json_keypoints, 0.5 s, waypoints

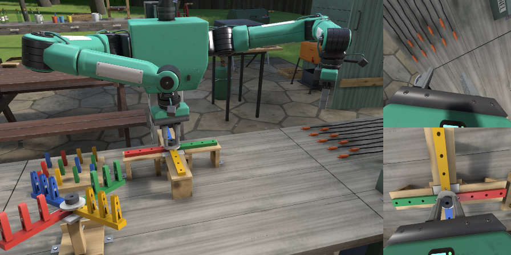R 536 -77 110, 0 0 -100, 7 -100 0, 27. L 545 460 194, 0 0 -100, 78 -63 0, 68. Base. Camera 1353 -202 566, -87 21 -44, 24 97 -1
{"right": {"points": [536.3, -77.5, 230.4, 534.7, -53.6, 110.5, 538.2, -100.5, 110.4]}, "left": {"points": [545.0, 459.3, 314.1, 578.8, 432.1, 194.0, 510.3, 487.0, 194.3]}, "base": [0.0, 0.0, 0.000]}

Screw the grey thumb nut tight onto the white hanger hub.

{"right": {"points": [536.0, -77.4, 230.4, 545.4, -72.8, 110.4, 527.4, -81.9, 110.3]}, "left": {"points": [544.4, 459.0, 314.6, 578.2, 431.8, 194.5, 509.8, 486.6, 194.8]}, "base": [-0.1, -0.2, 0.000]}
